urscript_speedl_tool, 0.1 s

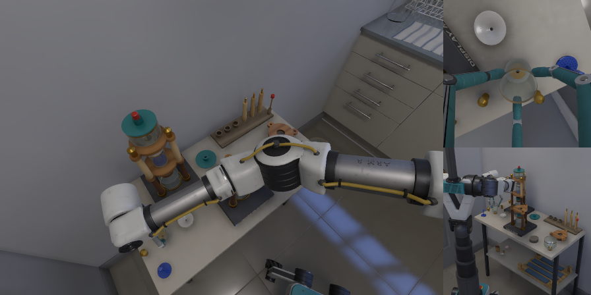R -249 756 165, 0 100 0, -40 0 -92, 49, tips 0 -29 199, 28 16 199, -28 16 199. Base. Camera 835, -3 83 56, 100 4 0

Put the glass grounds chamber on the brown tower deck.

speedl(in_tool([0.030, -0.053, -0.097, 0.00, 0.00, 0.00]), a=5)
rq_move(205)
set_thumb([0.000, 0.000, 0.000])
set_index([0.000, 0.000, 0.000])
set_middle([0.000, 0.000, 0.000])
set_base([0.000, 0.000, 0.00])
